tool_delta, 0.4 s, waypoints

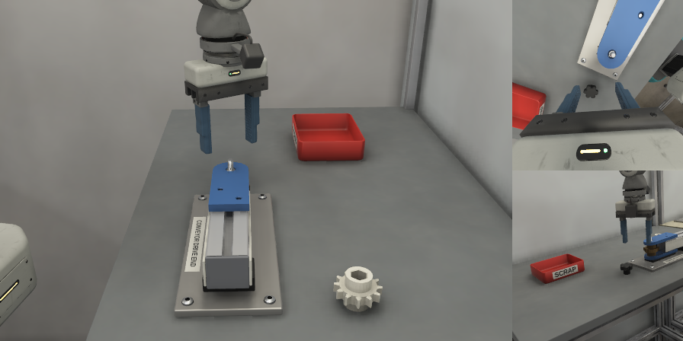R -42 297 727, 1 100 1, -86 1 -51, 66. Camera 397, 0 43 90, 100 1 0

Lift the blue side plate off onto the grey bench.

R589547485499500550500
